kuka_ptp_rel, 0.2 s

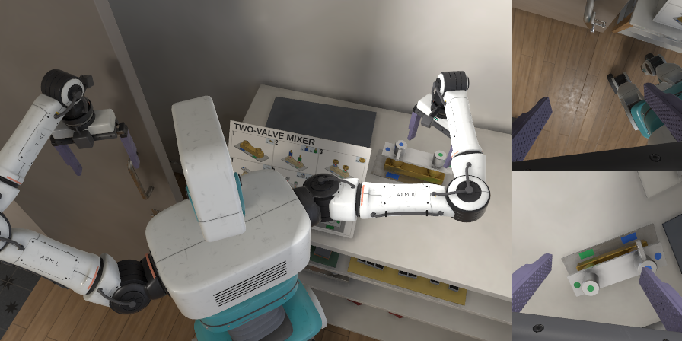R joints 76 129 -68 100 -80 99 52, 132 -643 215, 0 -1 -100, 98 21 0, 121. L joints 157 38 -113 96 -38 106 -144, 330 190 444, 0 0 -100, -34 -94 0, 128. Torso joints 396. Base. Camera -458 91 1337, 55 -19 -81, -43 -90 -8

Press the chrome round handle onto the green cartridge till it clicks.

R: PTP_REL {A1 -0.27, A2 0.26, A3 0.17, A4 0.40, A5 0.27, A6 -0.13, A7 0.20}
R: GRIP(128.0)
L: PTP_REL {A1 -0.01, A2 0.08, A3 -0.02, A4 0.14, A5 -0.03, A6 -0.08, A7 0.03}
